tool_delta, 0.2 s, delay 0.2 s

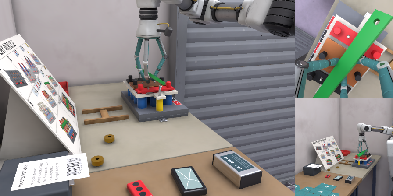R 4 213 861, 0 100 8, -94 3 -34, 18, tips 0 -15 199, 13 8 199, -13 8 199. Base. Camera 320, 0 31 95, 100 1 0

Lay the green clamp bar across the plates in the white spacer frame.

R501499502500498499499t500501499i501500500m499500500 B500500500
